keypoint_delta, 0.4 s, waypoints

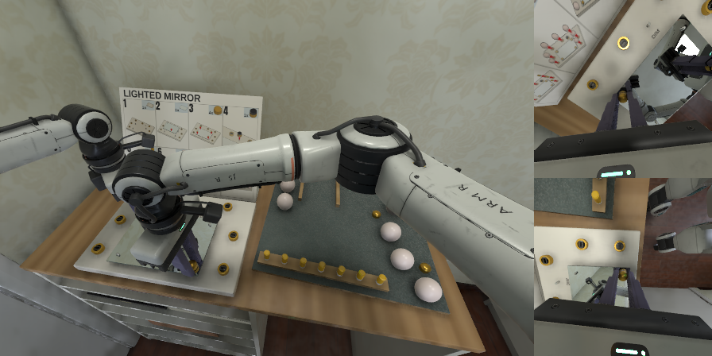R -163 467 215, 1 100 0, -26 0 -97, 21. L -324 466 352, 1 100 -1, 62 -1 -78, 21. Base. Head -11 44. Camera 1342, 0 70 72, 100 0 0

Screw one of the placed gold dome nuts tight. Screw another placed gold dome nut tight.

R500500500518500474482500526 L501500500466500500530500500 B500500500
